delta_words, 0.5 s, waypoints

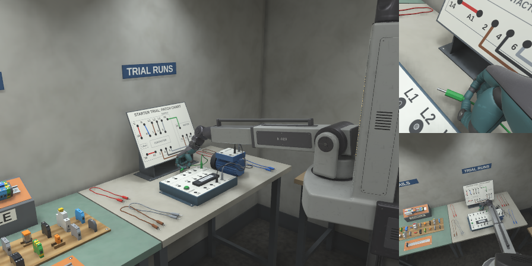R -93 636 1605, 1 95 -30, -90 14 40, 0, tips 18 42 102, 20 53 103, 7 33 70, -8 28 64, -17 31 56. Base. Camera 667, 0 26 97, 100 1 0

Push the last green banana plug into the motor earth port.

R right 78 up 101 away 9 tipaway 27 cw 8 tipright 13t501505498i501494496m500500500r500500498l501500501 B500500500
